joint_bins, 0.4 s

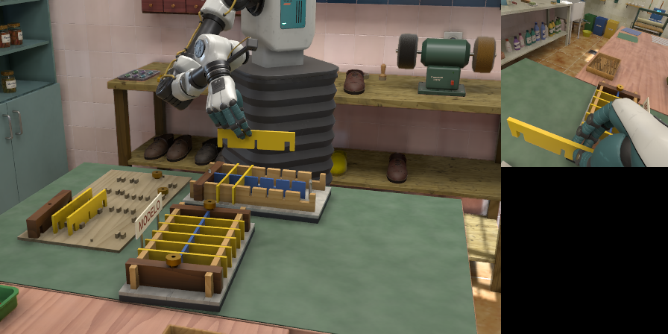R joints 12 38 115 30 -79 57, 512 -364 227, 25 36 -90, 83 -55 1, 0, tips 15 40 124, 24 55 125, 7 55 125, -9 38 59, -21 39 53. Torso joints 441. Base. Camera 1788 -937 640, -86 39 -34, 42 91 0

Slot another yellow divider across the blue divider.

130 142 128 183 136 81 0 128 128 128 128 128 128 128 128 128 128 128 128 128 128 128 128 128 128 128
